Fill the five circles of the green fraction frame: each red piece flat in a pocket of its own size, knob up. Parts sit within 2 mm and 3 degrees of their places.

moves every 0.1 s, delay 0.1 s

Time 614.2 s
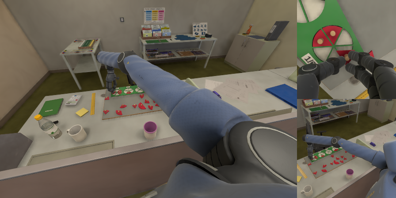C542 R412661470491598483463481409001t500487676i515513678m485508677e477554387 E466542

R503500496502500499500
R503501495e506497504
R502501495502499500500
R502501497
R502503497
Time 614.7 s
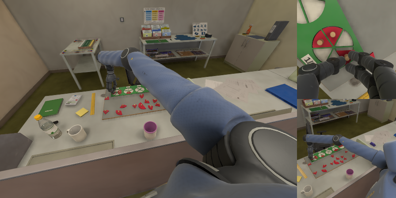C542 R412662470492599486463484408001t500487676i515513678m485508677e481551390 E466542

R501503496
R503501499
R505500500
R504501499
Rt500501500i500496499
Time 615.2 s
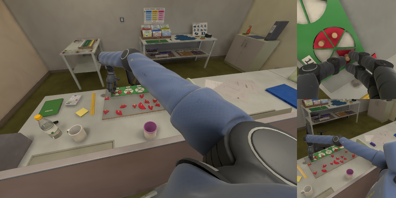C542 R413663471492599486463483408000t500488675i515513678m485508677e481552390 E466542

R501502496i500498500
Rt500499500i500501500m500501500
R501503496t500497500i500502499m500503500
R501502496t500495500i500503499m500504500
R501496496t500494501i500504499m500505500
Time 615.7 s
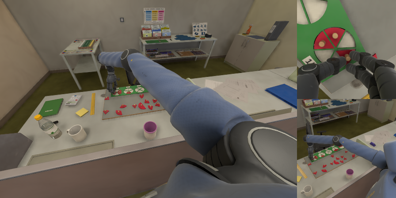C542 R413663471492599486463484408003t500488674i515516678m485510677e481552390 E466542

R502490496t500494501i500503500
R505483492500501500500t500496501m500503500
R509480486t500498501m500504501
R515485479501500499500m500504501
R519494472t500499501i500499500
